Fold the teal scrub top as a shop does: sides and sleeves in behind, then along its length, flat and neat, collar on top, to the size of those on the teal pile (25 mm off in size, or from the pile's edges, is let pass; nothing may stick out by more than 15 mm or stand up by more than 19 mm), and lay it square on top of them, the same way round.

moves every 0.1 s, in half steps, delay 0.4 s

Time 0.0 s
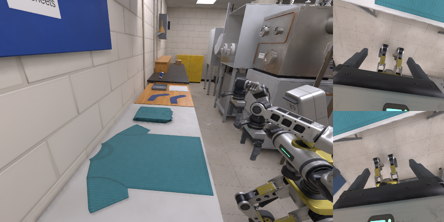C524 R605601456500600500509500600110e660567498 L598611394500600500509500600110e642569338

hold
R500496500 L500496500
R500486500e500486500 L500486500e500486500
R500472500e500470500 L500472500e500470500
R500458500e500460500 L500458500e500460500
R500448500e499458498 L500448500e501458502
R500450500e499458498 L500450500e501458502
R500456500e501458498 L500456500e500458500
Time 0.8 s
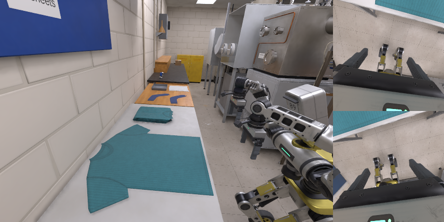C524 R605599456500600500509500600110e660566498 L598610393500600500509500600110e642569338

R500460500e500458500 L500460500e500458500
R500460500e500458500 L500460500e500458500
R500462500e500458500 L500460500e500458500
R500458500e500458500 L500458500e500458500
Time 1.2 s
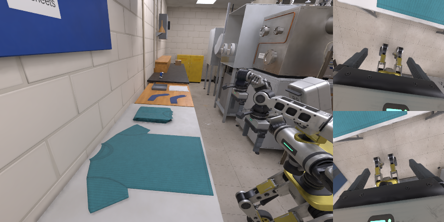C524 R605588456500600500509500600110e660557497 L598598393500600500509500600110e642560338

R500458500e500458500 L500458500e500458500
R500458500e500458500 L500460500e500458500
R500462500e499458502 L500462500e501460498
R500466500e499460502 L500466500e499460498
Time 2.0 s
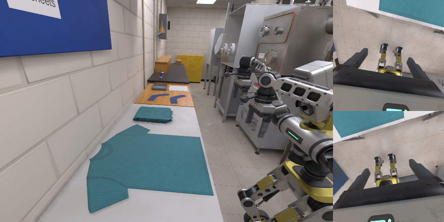C524 R605570456500600500509500600110e660539497 L598581393500600500509500600110e642541338

hold
hold
R500498500 B501500499
B508500495
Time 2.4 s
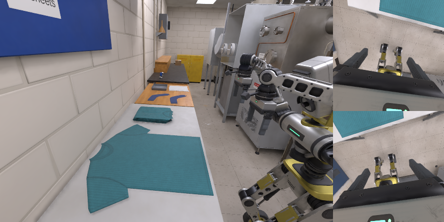C524 R605568456500600500509500600110e660534498 L598579393500600500509500600110e642537338

B521500488
B536499479
B548499472
L495502503 B556498467
B559498465
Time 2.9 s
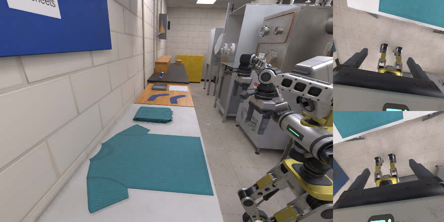C524 R604568457499600500510500599110e660535498 L597578395499600500510500600110e641537338

B559498465
B554499468
B544499473
B531499480
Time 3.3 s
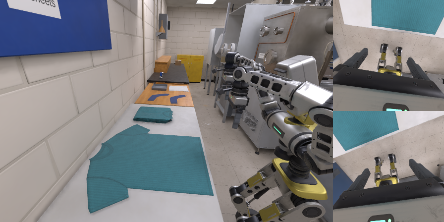C524 R589568466500600500517500598110e648535503 L577579404500600500517500599110e616537345

B517499489
L505498497 B508500500
B513500511
B527501521
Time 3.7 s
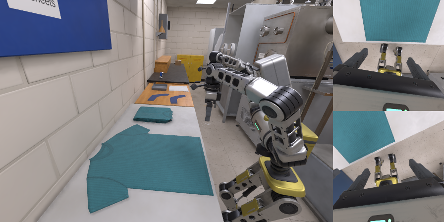C524 R571568480500600500527500596110e633535511 L553579419500600500526500596110e587537357

B543501530
R491504502 B554502537
B559502541
R499500498 B559502542
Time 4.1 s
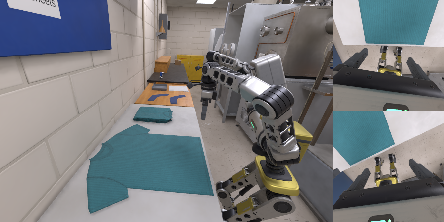C524 R565568482499600500527500596110e628535513 L547578421499600500526500596110e581537359

L501500498 B555502539
B546502533
B534501524
B519500514
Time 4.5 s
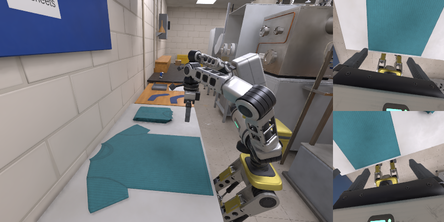C524 R536568477500600500516500599110e598535515 L525579415500600500515500599110e567537357

R506498502 L505496504
hold
hold
hold
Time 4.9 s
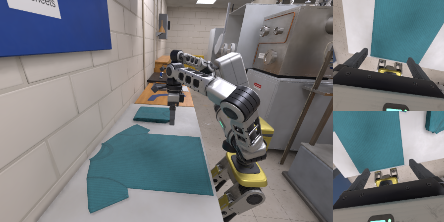C524 R514568471500600500507500600110e569535514 L509579408500600500507500600110e554537353

L496502499
hold
hold
hold
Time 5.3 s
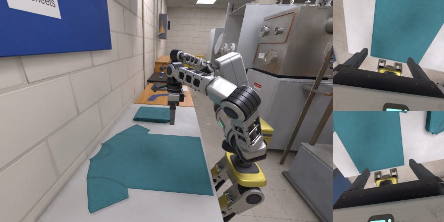C524 R514568471500600500507500600110e567534514 L509578408500600500506500600110e554537353

R503512497501500498497 L486502492500498506497
R506522495501502498495e493508510 L473504484499496512495
R507526492499502498500 L467504478500494515500e497508482
R507528492499502498496 L465504477499494516496e492516477
R507530490499502496500 L463506477499494516500
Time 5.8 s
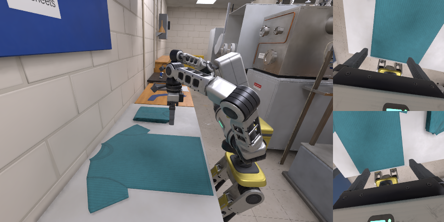C524 R513568471500600500507500600110e567535514 L508579408500600500506500600110e554537353

R507532490499502496497 L461508476499494516497
R510532488499502496500 L460508474499494518500e498512479
R510536486499504496496 L458510471498494520496e493518473
R511538482e490508505 L453512470500492521500
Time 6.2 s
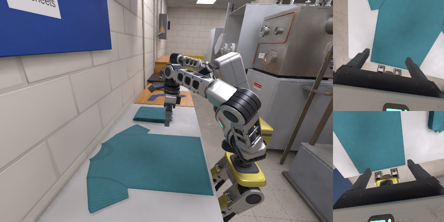C524 R515573469502600500508500600101e566536516 L502579404490599499503501600101e553539350

R512542481499504496495 L449514468500492523495
R514544479500504494500 L447516466498490522500
R516546475500504494497 L446516465500490523497
R517548470500504494500 L444520465500490523500e492520479
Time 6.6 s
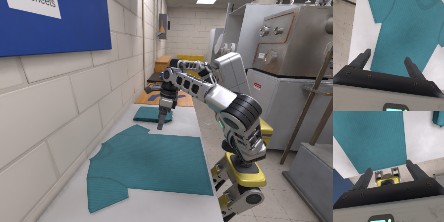C524 R516580467504600499509500600094e565537517 L494581399478598498498501600094e552542345

R518552468498504493497 L442522462497490524497
R519554464498504493500e484502483 L442526462498488522500
R519554462498504491500e481500478 L442528464498488520500e482528484
R522554459498506491500 L444530465497488516500e477530487
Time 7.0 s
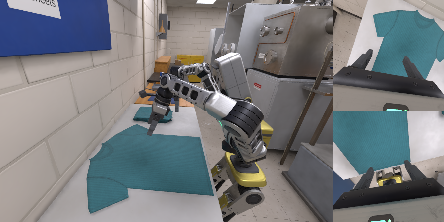C524 R520590462509600499513500599086e562539517 L482585391461592495491501600086e552545341

R524554455498506491500 L444534465498488514500
R525552449499506489500 L446540465499486512500
R526552441497506489500 L447546468497484510500e472528502
R526550433497506489500 L449552468497484510500e467532505
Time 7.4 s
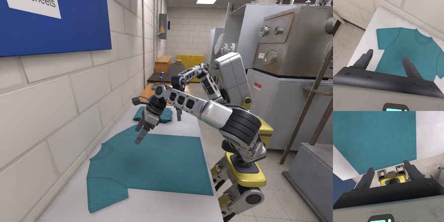C524 R524602454514599498516500599083e559539513 L469590383448585490482501598083e549550338

R527548429495506488500 L450556471497484510500e469532508
R528548425495506488500 L452560471498484508500e468534509
R529546421496506486500 L455564474496486507500e464542508
R529544421497506489500 L457564475496486507500e467544507
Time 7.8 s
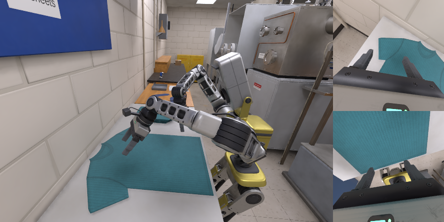C524 R529613443522598496520499598083e552541506 L457599375442580483472500596083e543555337

R529544423497506489500 L461564476498488506500e471534512
R528542425496506491500 L466562482499490504500e475530516
R527540429496506491500 L469560485499494504500e476538510
R527538435496504493500 L473556486499496502500e479546502
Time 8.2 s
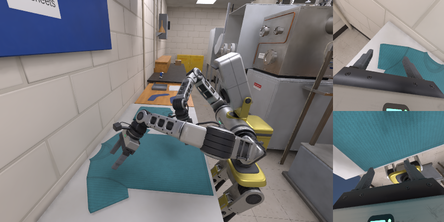C524 R535624427530595493525500597083e545545493 L447612369440576474461500592083e536563339

R526538441495502494495 L475552484499498502495
R524536447497502495500 L479548488
R523534450497502495488 L480544490500500500493
R522530452 L484540491
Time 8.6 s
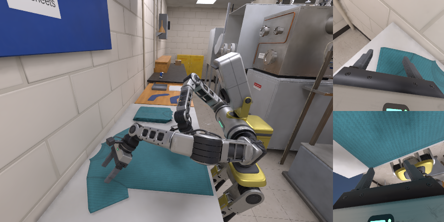C524 R541633411537592490529499596083e540551479 L439625365440574469454500589083e530571342

R521528456499504498493 L486538492500500500493
R520526460499502498500e492534471 L488536492
R517526463499502498493e486542477 L487534494500500500493
R514524467499502498500e487542482 L488532497
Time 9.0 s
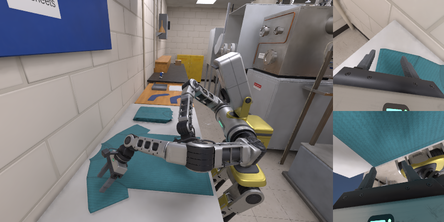C524 R547641399541590487530500595071e537558469 L434636362440573468453500588071e527578343

R515520469499502498494e489540482 L491528495500500500494
R514518473e490538485 L495526494
R514518475499500498495e491538487 L495524496499500502495
R514518475e488548490 L495524496
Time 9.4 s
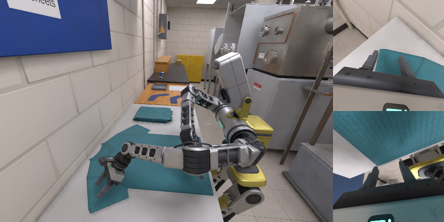C524 R551647390543589486532500595057e535565462 L431644361440573468453500588057e525583345

R511516476e484558497 L493522496
R506508485e487544500 L496512499
hold
R500500500
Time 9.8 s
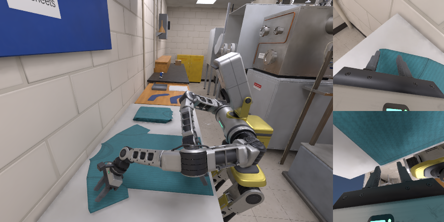C524 R554651384544588485532500595046e533574458 L430649360440573468453500588046e523586346

hold
hold
R500504500 L500502500
R500508500 L500508500
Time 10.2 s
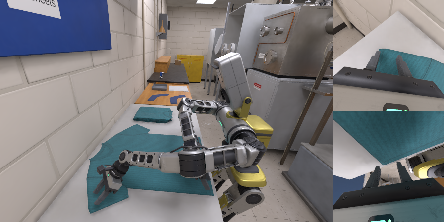C524 R555653381544588485532500595046e531582458 L429652359440573468453500588046e523588347

R500516500e495520503 L500518500
R501524498e493534504 L500524500
R501528498500502500500e493536502 L498526499
R501528498e495532503 L500526500
R498520499e497522503 L500520500
